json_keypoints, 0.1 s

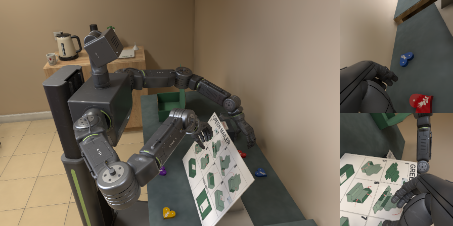R 467 -112 1029, 43 -4 -90, 7 100 -1, 30, tips 13 18 104, 17 60 105, 3 60 105, -10 61 102, -23 62 92. L 659 151 839, 0 0 -100, -73 68 0, 73, tips 12 3 104, 18 -82 106, 3 -82 105, -11 -82 102, -23 -82 89. Base. Camera 467 -910 1662, -13 84 -53, 99 14 -3
{"right": {"points": [415.2, -107.8, 1137.1, 465.6, -137.1, 1029.3, 469.1, -87.5, 1028.9], "thumb": [12.6, 18.0, 104.3], "index": [17.2, 60.3, 105.4], "middle": [3.1, 60.4, 105.4], "ring": [-10.2, 61.1, 102.4], "little": [-23.3, 62.4, 92.2]}, "left": {"points": [658.5, 150.6, 959.0, 624.9, 182.3, 839.0, 692.4, 119.0, 839.1], "thumb": [12.4, 3.4, 104.2], "index": [18.0, -81.8, 105.6], "middle": [3.4, -81.7, 105.5], "ring": [-10.8, -82.1, 101.8], "little": [-23.3, -82.1, 88.8]}, "base": [0.0, 0.0, 0.000]}

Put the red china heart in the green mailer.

{"right": {"points": [415.5, -107.6, 1136.9, 465.9, -137.0, 1029.1, 469.4, -87.3, 1028.7], "thumb": [12.8, 17.7, 104.8], "ring": [-10.2, 61.3, 102.5], "little": [-23.4, 62.5, 92.2]}, "left": {"points": [658.9, 150.2, 950.6, 625.3, 181.8, 830.6, 692.6, 118.6, 830.6], "thumb": [12.5, 2.6, 104.2], "index": [18.0, -81.3, 105.6], "middle": [3.4, -81.5, 105.4], "ring": [-10.8, -81.5, 102.5], "little": [-23.1, -81.8, 89.2]}, "base": [-0.1, 0.1, 0.000]}
